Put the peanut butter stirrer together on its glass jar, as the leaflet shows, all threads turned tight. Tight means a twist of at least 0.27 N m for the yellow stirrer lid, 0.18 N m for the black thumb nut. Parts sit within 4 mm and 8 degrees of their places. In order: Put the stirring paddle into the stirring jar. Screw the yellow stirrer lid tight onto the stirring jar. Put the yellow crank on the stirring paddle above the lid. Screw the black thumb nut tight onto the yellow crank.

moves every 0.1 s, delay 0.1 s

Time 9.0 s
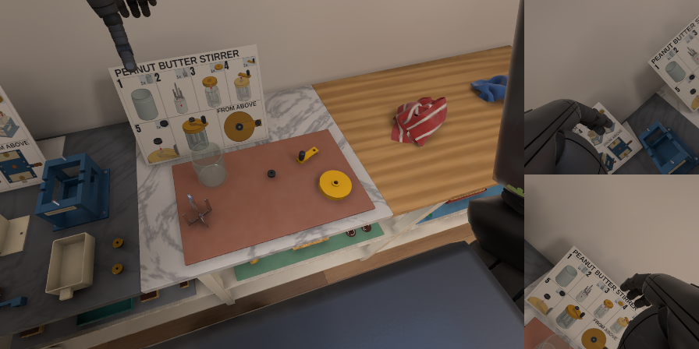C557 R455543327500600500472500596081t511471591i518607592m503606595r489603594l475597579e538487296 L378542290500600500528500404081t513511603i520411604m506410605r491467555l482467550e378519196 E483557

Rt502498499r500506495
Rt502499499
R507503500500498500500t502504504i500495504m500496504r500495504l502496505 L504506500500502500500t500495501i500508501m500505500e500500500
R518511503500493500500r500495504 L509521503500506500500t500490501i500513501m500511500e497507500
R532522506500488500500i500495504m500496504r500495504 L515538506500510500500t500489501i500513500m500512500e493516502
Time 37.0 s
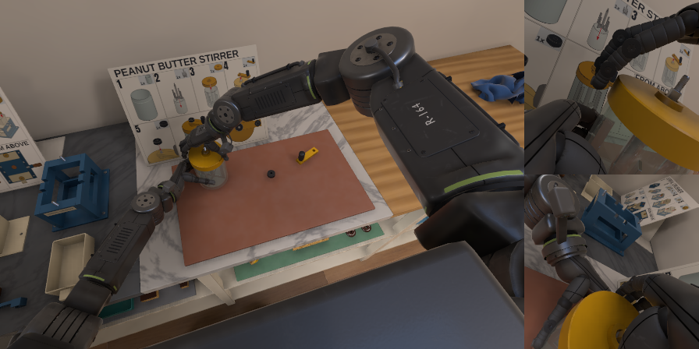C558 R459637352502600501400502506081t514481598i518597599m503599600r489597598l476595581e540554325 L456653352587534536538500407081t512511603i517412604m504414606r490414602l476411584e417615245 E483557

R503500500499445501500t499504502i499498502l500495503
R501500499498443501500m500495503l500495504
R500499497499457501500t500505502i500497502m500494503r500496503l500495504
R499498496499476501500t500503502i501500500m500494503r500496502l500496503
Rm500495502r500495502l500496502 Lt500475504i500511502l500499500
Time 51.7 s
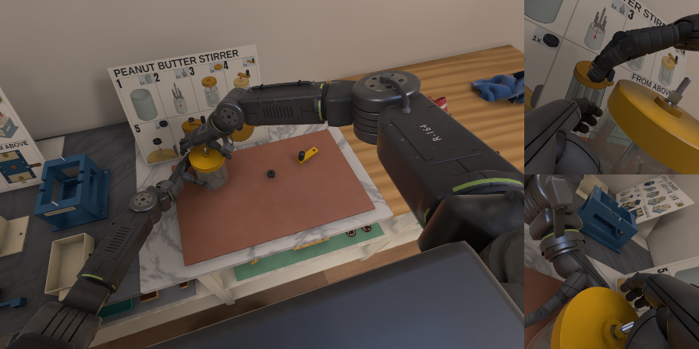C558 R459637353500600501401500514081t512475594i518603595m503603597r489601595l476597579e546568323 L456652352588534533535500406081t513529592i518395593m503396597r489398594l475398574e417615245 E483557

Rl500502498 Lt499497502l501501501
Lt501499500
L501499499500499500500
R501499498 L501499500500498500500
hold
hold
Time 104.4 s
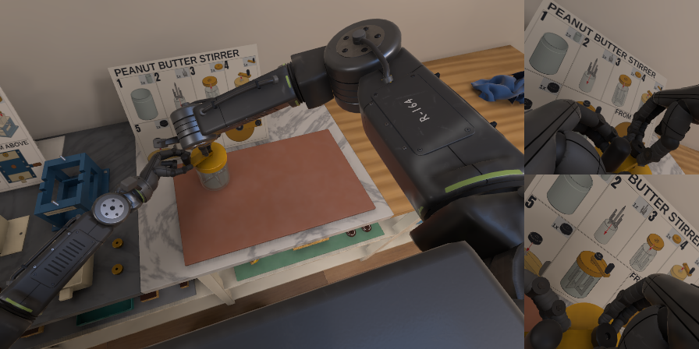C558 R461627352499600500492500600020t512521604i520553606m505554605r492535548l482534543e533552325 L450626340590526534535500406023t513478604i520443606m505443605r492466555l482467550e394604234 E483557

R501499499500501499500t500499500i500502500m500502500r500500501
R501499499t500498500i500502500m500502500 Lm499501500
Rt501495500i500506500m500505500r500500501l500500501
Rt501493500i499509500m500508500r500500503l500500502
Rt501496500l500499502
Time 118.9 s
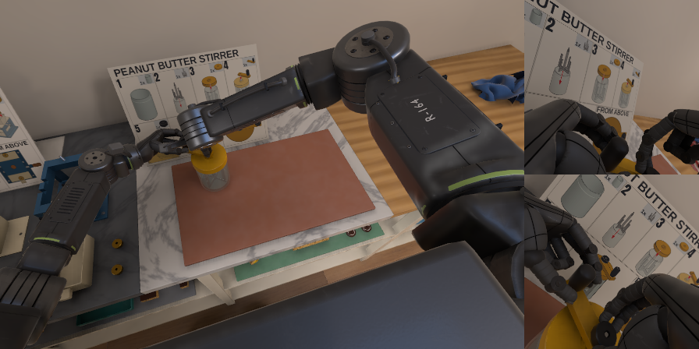C558 R461627351500600500480499598020t512523604i521555605m505555605r492535550l482534546e536552325 L447626354597526500500499400023t513478604i520443606m505442605r492466555l482467550e406603257 E483557

hold
L500499498
hold
hold
Rt502504499i499498499 Lm499502499
Rt500501500i500499500m500499500
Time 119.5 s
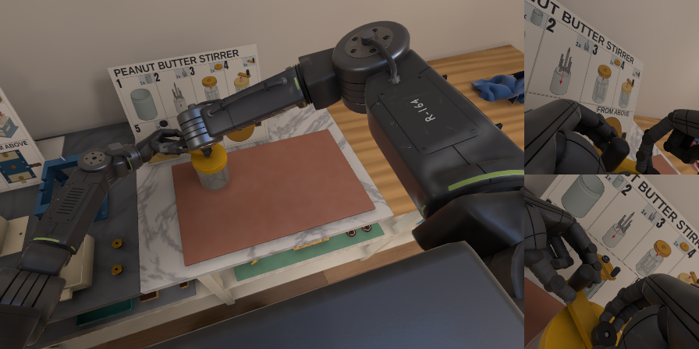C558 R461627351500600500480500598020t512523604i521555605m505555605r492535550l482534546e536552325 L447626354597526500500499400023t513478604i520443606m505443606r492466555l482467550e406603257 E483557

R501499499t500499500i500501500m500501500
Rt500498500i500501500m500502500 Lm500502499
Rt501498500i500502500m500502500
Rt501497500i500503500m500503500
Rt500494500i500506500m500506500r500500501l500500501
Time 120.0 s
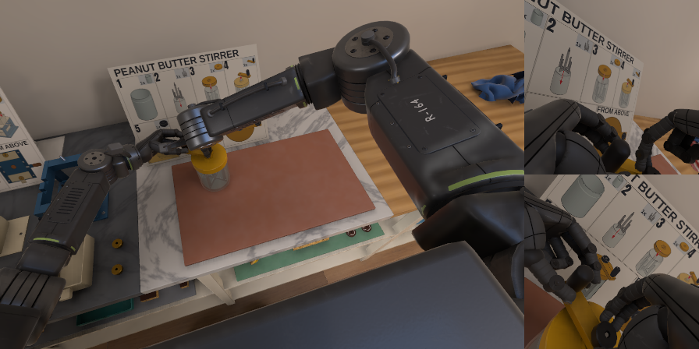C558 R461627351500600500481500598024t512521604i521557605m505557605r492535550l482534546e536552325 L447626354597526500500499400022t513478604i520443606m505444605r492466555l482467550e406603257 E483557

Rt500494500i500507500m500506500r500500502 Lm501499500
Ri499505500l500500501
Rm500502500r500500502l500500501 Lm500499501
Rl500500501
Rr500500502l500500501
Rl500500501
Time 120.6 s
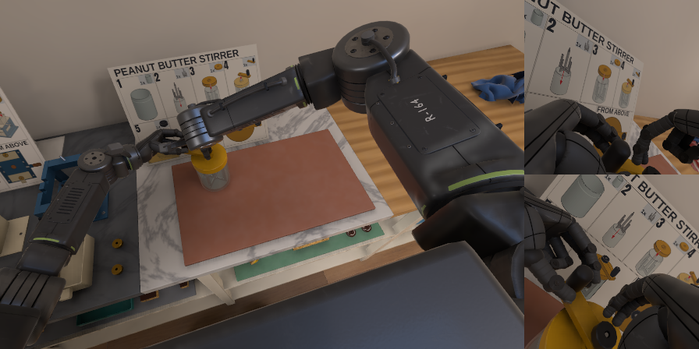C558 R461627351500600500481500598038t512514604i520565605m505564605r492534553l482534547e536552325 L447626354597526500500499400022t513478604i520443606m505443606r492466555l482467550e406603257 E483557

Rr500500502l500500501
R501496499l500500501
R501486499r500499501
R501475499l501499502
R501469499
R501470499e502481500
R501479499e501486500
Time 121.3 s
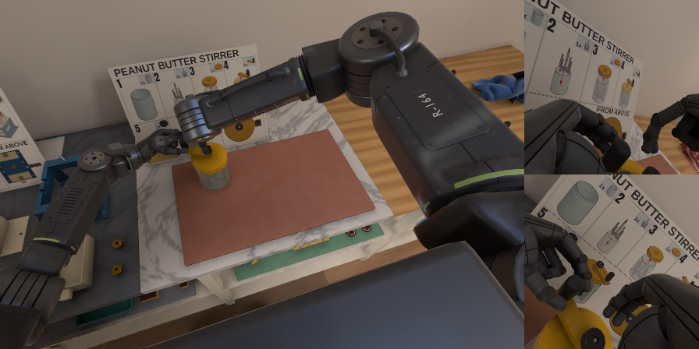C558 R461620351500600501481499598038t513514604i520565605m505564605r492534555l482533550e537549325 L447626354597526500500499400022t513478604i520443606m505443606r492466555l482467550e406603257 E483557

hold
hold
hold
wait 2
Rt500497501i499504501m500496498
Rt500489501i497513501m499485489
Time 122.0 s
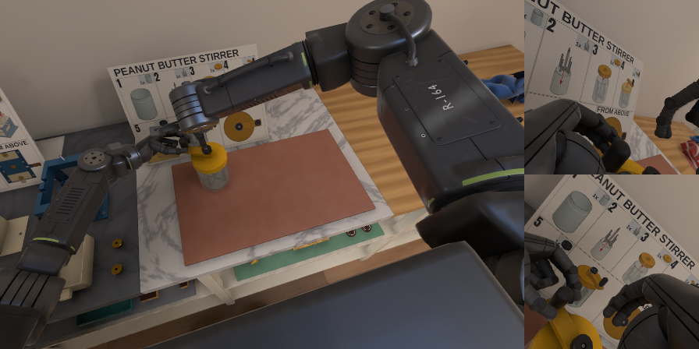C558 R461615351500600500481500598038t513514604i520565605m505564605r492534555l482533550e538545325 L447626354597526500500499400022t513478604i520443606m505443606r492466555l482467550e406603257 E483557

Rt500481500i495520500m499475474
Rt500480498i495519498m500480467
Ri496511497m501489474
Rm500497484
Rm501499493
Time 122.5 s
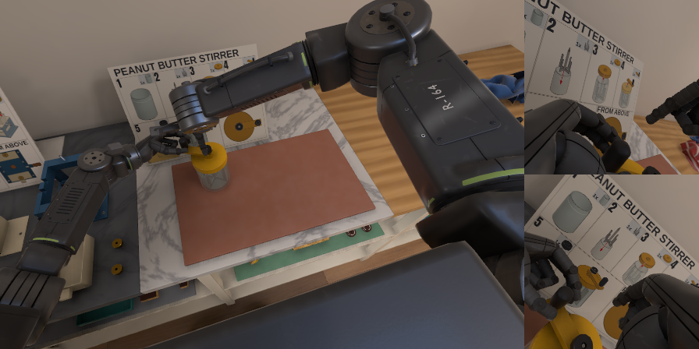C558 R461615351500600500481500598059t512492604i514588604m505538570r492534555l482533550e538545325 L447626354597526500500499400022t513478604i520443606m505443606r492466555l482467550e406603257 E483557

Rm500500496
R502497500499499502500t500502501i499492502
R505490504493494511500t500508501i499486502
R510483508486488521500t500512501i500485501
R515483513482483528500t500511501i500489500
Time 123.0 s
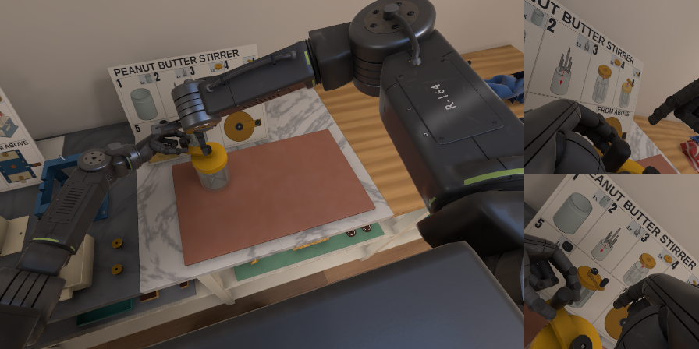C558 R461614351496600498479501598055t512492604i512581606m505537562r492534555l482533550e541545326 L447626354597526500500499400022t513478604i520443606m505443606r492466555l482467550e406603257 E483557

R518491516481481531500i500490499
R515505514481481532500t500504499i500490500
R510518510481482532500t500503498i500495500
R505526508481483532500t500506499i500496500
R503530507482484532500t500509500
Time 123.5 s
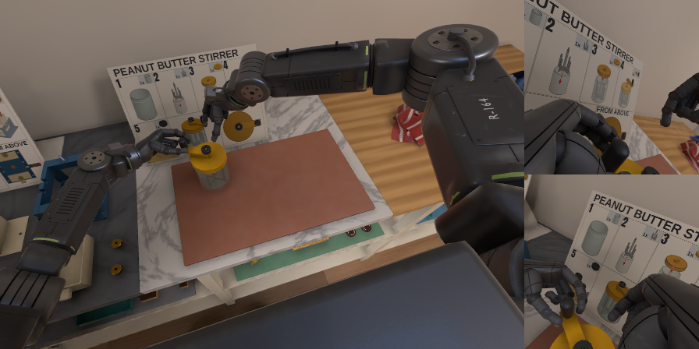C558 R465613355462585465450513586033t512505605i512565605m505537562r492534555l482533550e562554324 L447626354596526500500499400022t513478604i520443606m505443606r492466555l482467550e406603257 E483557

R503532506481484533500t500501500i500497500
R503531503483485531500t501503500i501493500m500500498r500501498l500500498
R503522500488490523500t500504500i500499500m500500501r500501500l500500499
R501511498494495513500i500501500m500500501r500500501l500500501
Rt500504500l500500501
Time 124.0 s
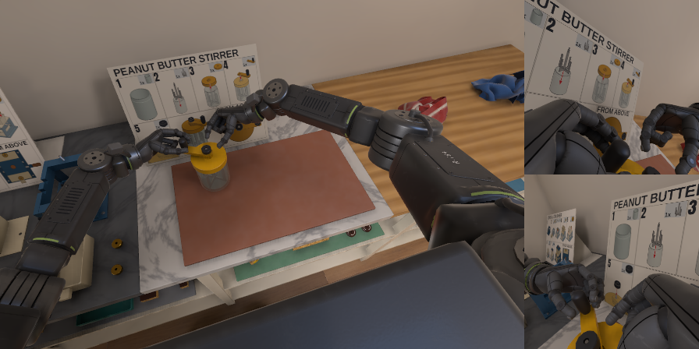C558 R466624356444552436428507569023t513512605i513560605m505537561r492534554l482533549e557583316 L447626354596526500500499400022t513478604i520443606m505443606r492466555l482467550e406603257 E483557

hold
hold
hold
hold
hold
R500499498
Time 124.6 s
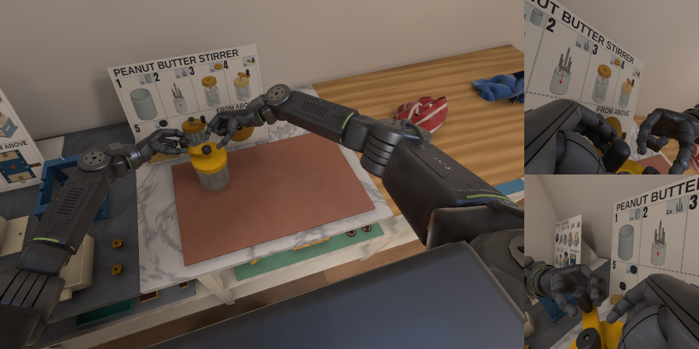C558 R465625356442548434426505568021t513516605i513562605m505537562r492534556l482533550e556585315 L447626354597526500500499400022t513478604i520443606m505443606r492466555l482467550e406603257 E483557

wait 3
R497501495t500502500i500499500
R493502491t500507499i500494499m500500499r500500499l500500499
R490503487t500501500i500499500m501500500l501500500
R490503487
R491503487m500500501
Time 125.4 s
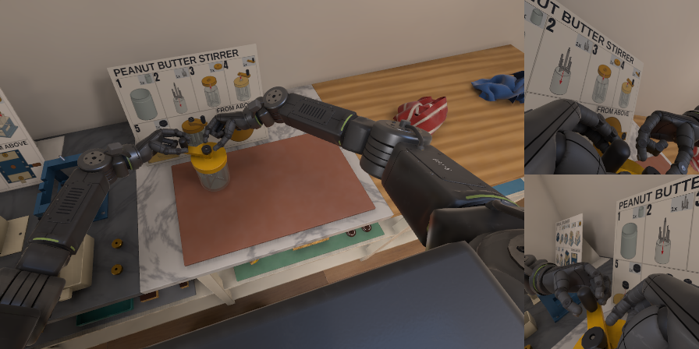C558 R463626354442548434427505568015t513520604i513559605m505537562r492534555l482533550e556586315 L447626354597526500500499400022t513478604i520443606m505443606r492466555l482467550e406603257 E483557

R493503490
R495503492
hold
hold
R500500498
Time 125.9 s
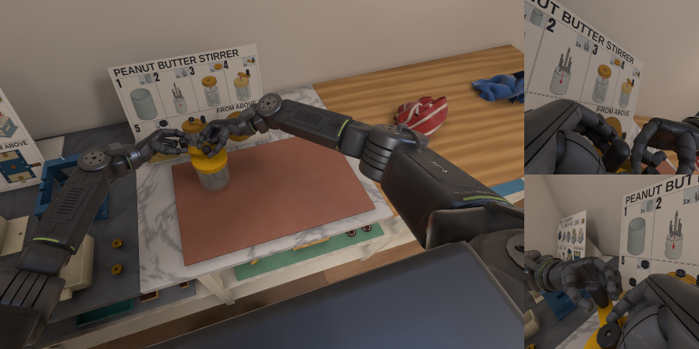C558 R460628351443548434426505568019t513518605i513561605m505537563r492534555l483533550e555587314 L447626354597526500500499400022t513478604i520443606m505443606r492466555l482467550e406603257 E483557

hold
Re495509495
Re494514491
Rt500505500i500496500e493516490
Rt500506500i500495500
R500501498t500506500i500495500e494509495
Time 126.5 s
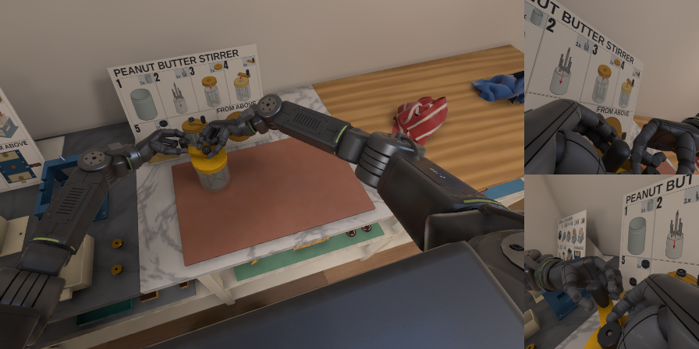C558 R460628350443549434426505568017t513519605i513560605m505537563r492534555l483533550e554591312 L447626354597526500500499400022t513478604i520443606m505443606r492466555l482467550e406603257 E483557

R499501498t500505500i500495500
R499501496t500502500i500495500
R498501496t500499500i500495500 L500499499
R498501495t500503499i500497499
R497501495t501519494i502484494m500500498r500500499l500500499
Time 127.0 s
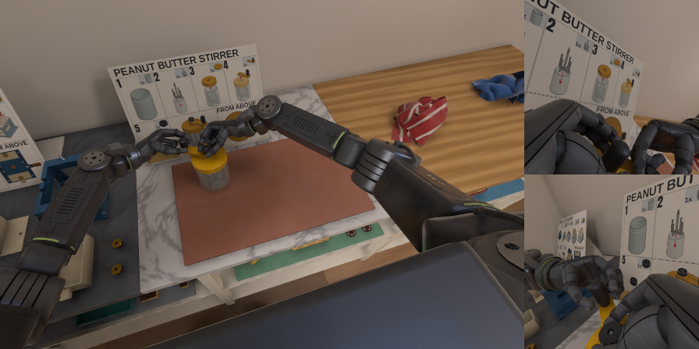C558 R460628350442548434427505568009t513523605i513553606m505537563r492534555l483533550e553593311 L447626354597526500500499400022t513478604i520443606m505443606r492466555l482467550e406603257 E483557

R497501494t503532486i505472485m500500497r500500497l500500498
Rt505537480i507466479
R499500496500502500500i506469481m500500498l500500498
R500499498500508500500t504534482i506472483m500500498r500500498l501500498
R500498498501514500500t501526488i503480490m500501498r500500498
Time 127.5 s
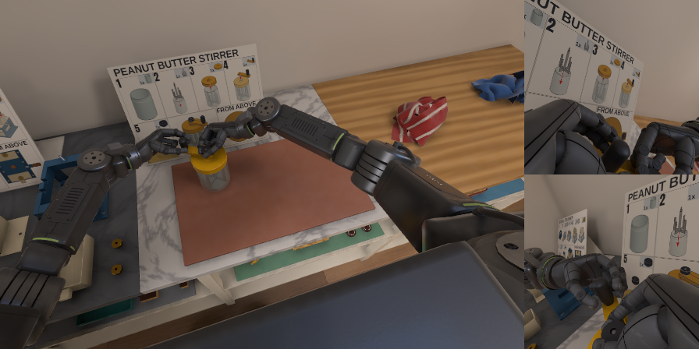C558 R459628349442548434427505568001t515529603i514546603m505538556r492534552l482533548e554594310 L447626354597526500500499400022t513478604i520443606m505443606r492466555l482467550e406603257 E483557

R501497498501518500500i504480489r500500498l500500498
R501497499500519500500t502528486i504478488r500500498l500500498
R500497499500519500500t502524490i503482491m500499499r500500498 Lm500501499
R500498500500520500500t502525489i504481491r500501498l500501498
R501498500500519500500t502524489i503482491
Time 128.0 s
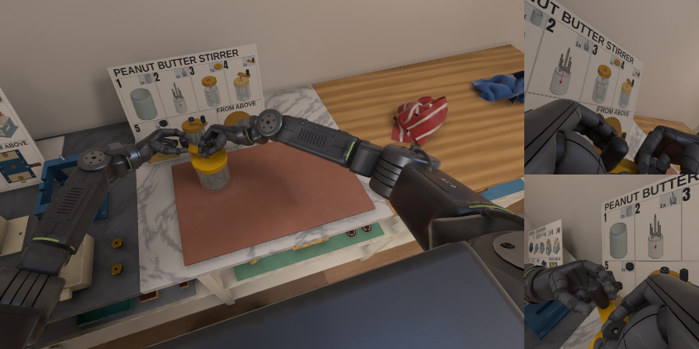C558 R458628349429549450445505583002t513529603i514546603m505540554r492533549l482533545e562594308 L447626354597526500500499400023t513478604i520443606m505441606r492466555l482467550e406603257 E483557

R501498498500518501500t503526488i504480490e511485507 Lm500503499
R499497496500517501500t504529485i505477487m500498500r499501499l500501499
R499497496500517501500t505532483i505475484 Lm500504498
R500497499500519501500t504531483i505476485m500498500
R502498501501521500500i505476485r500501499l500501500
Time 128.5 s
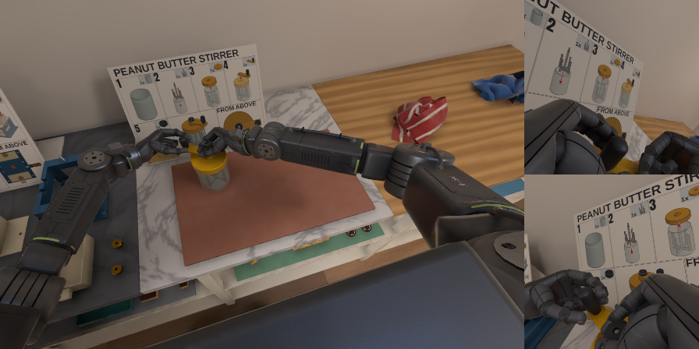C558 R457628349418549470468505595000t513530603i514545603m505540553r491535548l482534543e567594306 L447626354597526500500499400023t513478604i520443606m505442605r492466555l482467550e406603257 E483557

R502499501501522500500t505533481i505475484m500498500 Lm500504499
R502500501500522500500e480537461
R501500501500522500500
R501500501500522500500 Lm500505499
R501499500500521500500
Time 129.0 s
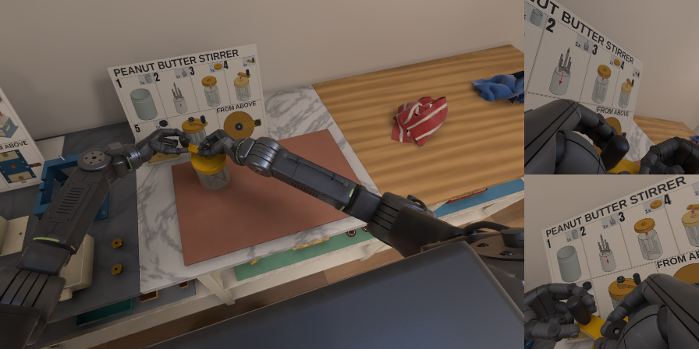C558 R457628350413548495497505600000t513530603i515544603m505540553r491536547l482535543e561611290 L447626354597526500500500400023t513478604i520443606m506442605r492466555l482467550e406603257 E483557

R502500500500521500500 Lm500506498
R502499499500521500500i504477485m500498500e471515471
R502500499500521500500e475510478 Lm499506498
R501499500500515500500 Li500501499
R501499500t505533481i504478486 Lm499507498
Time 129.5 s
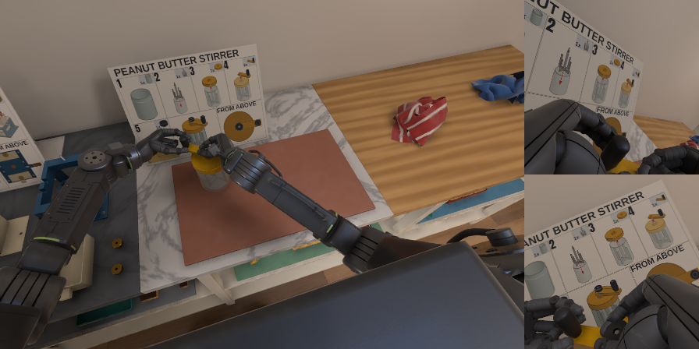C558 R458628352415548521526505596000t513529603i515543602m505540553r491536547l482535543e550620277 L447626354597526500500500400023t513478604i520443606m506442606r492466555l482467550e406603257 E483557

hold
hold
Lm500507497
Rt506534481i504479487
R501499499500498500500 Lm500507497
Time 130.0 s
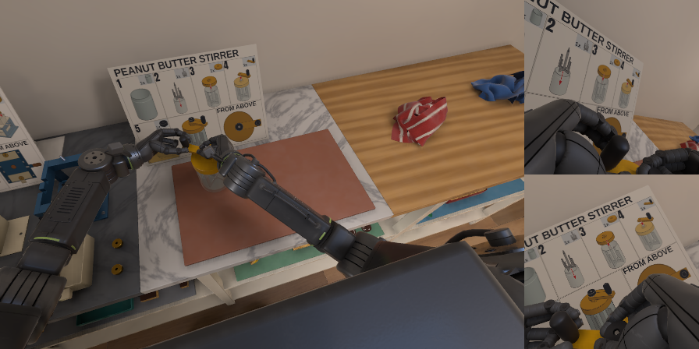C558 R458628352416548526533505594000t513529603i515542602m505540552r491536547l482535543e548620275 L447626354597526500500500400023t513478604i520443605m506442606r492466555l482467550e406603257 E483557

R501501499500491500500 Li500501500m499507497
R502501499500488499500t503520492i502488494m500499500
Rt500502500i500499500m500500501
Rt499499500i501500500 Lm500506498
R501500498500498500500t500499500i501500500 Li500499500
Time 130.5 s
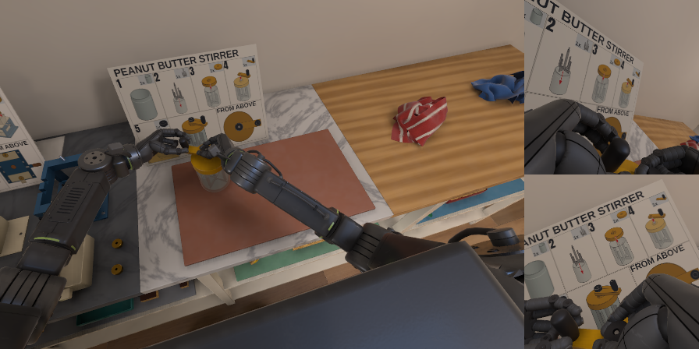C558 R458628352414549518523505597003t514527604i514545603m505540552r491536547l482535543e552619279 L447626354597526500500499400021t513478604i520444605m505446604r492466555l482467550e406603257 E483557

Rt500499499i500501499 Lm500503499
Rt500499499i499502499 Lm500501500
Rt500492500i499512501m500498503r500498502l500500502 Lm500499500
Rt500487501i498519502m500496506r500498505l500498504
Rt499491502i498517502m500498506r500498505l501497504 Lm500498500
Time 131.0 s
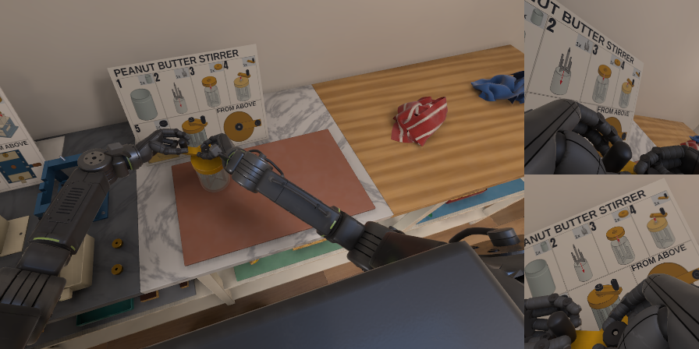C558 R458629351414548516521505598012t513521603i514553604m505538554r492535548l481535544e553618280 L447626354597526500500499400020t513478604i520443605m505447604r492466555l482467550e406603257 E483557

Ri499508501m500499509r500500503l501499504 Lm500497501
Ri500501500m500500509r500500502l500500502 Lm500496501
Ri500499500r500500502 Lm500497501
R501499500m500501505l500500502 Lt500506500i500495500m500493501
R502499500r500500502 Lt500509500i500492500m500491500
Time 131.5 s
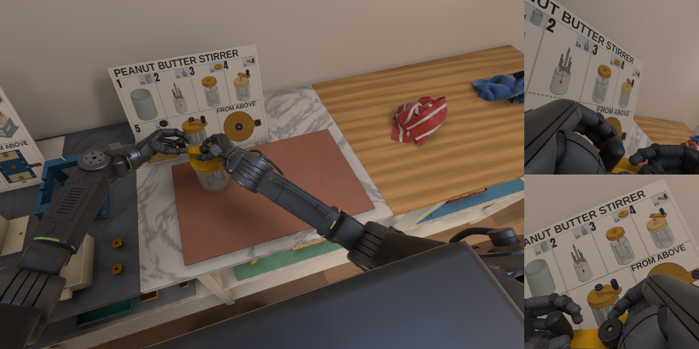C557 R458628352414549517521505598024t512514605i513564605m505536564r492534553l482533548e553618280 L447626354597526500500499400023t513478604i520443605m505443605r492466555l482467550e406603258 E483557

R504499499 Lm500493500
R505498498m500501501
R507497498m500501500 L496498499
R508496497 L486495499
R510496497m500500499 L477491498
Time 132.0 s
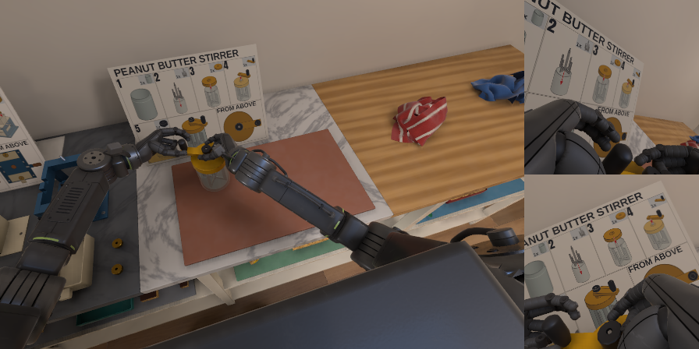C558 R460628351414549517521505598024t512514605i513564605m505537566r492534555l482533550e555618279 L446626354597526500500499400039t513487604i520435605m505435605r492466555l482467550e406603257 E483557

R512496497m500500498 L471488498
R515495497 L469485498
R517494496m500500498 L467481499
R522491495e521496500 L467480499
R527487494e526494500 L469479499
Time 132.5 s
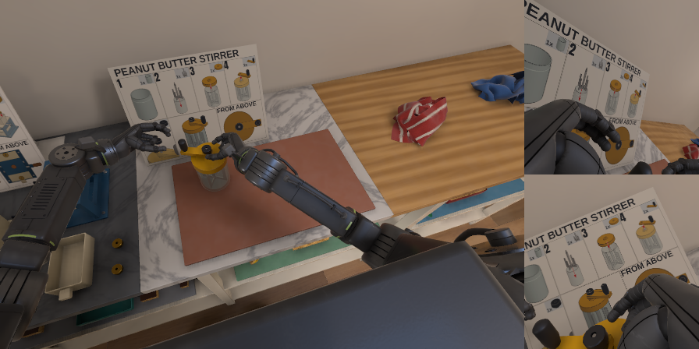C558 R466626350414549517521505598024t512514605i513564605m505537563r492534555l482533550e560618278 L433621354597526500500499400039t513487604i520435605m505435605r492466555l482467550e402599258 E483557

R532483493e531491500 L476482499
R535480493e534489500 L486489498
R535479493e535487499
R533480493e533486499
R526484494e526488499 L501499499
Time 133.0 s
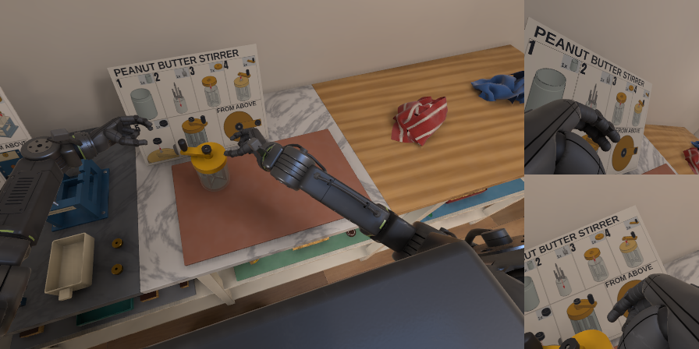C558 R480619347414549517522505598024t512514605i513564605m505537563r492534555l482533550e573614278 L425615354597526500500499400039t513487604i520435605m505435605r492466555l482467550e398595258 E483557

R516491496e516492500
hold
L500499499
R500499499
hold
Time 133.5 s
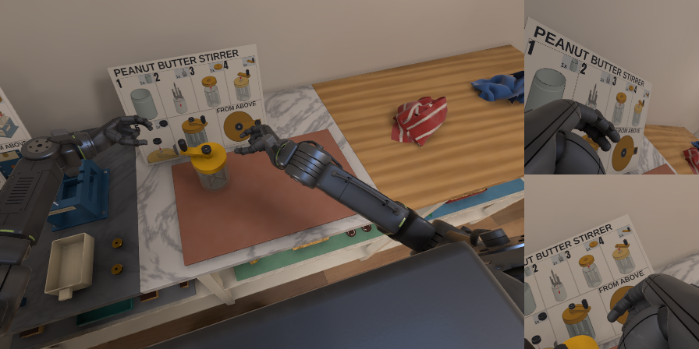C558 R485616346414549516521505598024t512514605i513564605m505537563r492534555l482533550e580611277 L425615354597526500500499400039t513487604i520435605m505435605r492466555l482467550e398595258 E483557

hold
hold
hold
hold
hold
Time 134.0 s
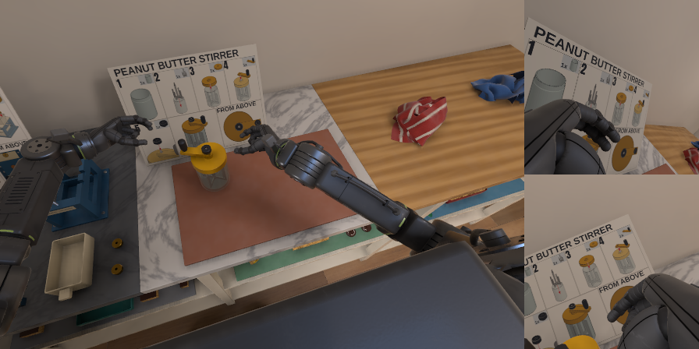C558 R485615346414549516521505598024t512514605i513564605m505537563r492534555l482533550e580611277 L425615354597526500500499400039t513487604i520435605m505435605r492466555l482467550e398595258 E483557

hold
hold
hold
hold
hold
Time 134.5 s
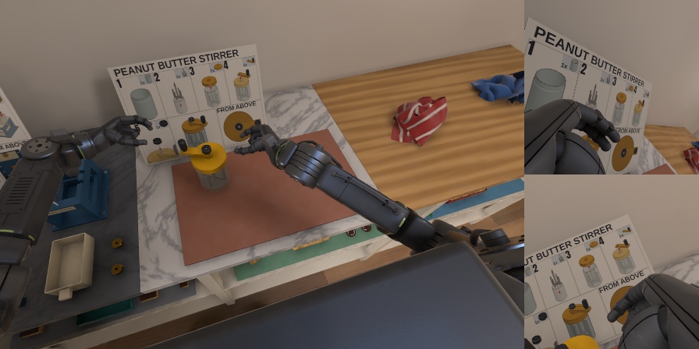C558 R485615346414549516521505598024t512514605i513564605m505537563r492534555l482533550e580611277 L425615354597526500500499400039t513487604i520435605m505435605r492466555l482467550e398595258 E483557

done
